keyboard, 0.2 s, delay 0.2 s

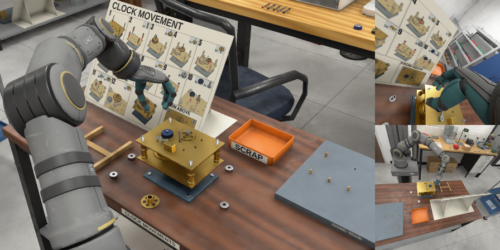R -77 547 865, 4 100 1, 97 -4 24, 28, tips 13 19 105, 20 60 106, 6 60 106. Base. Camera 702, 0 57 82, 100 1 0

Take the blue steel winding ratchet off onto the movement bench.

> d3 f13 s6 z2
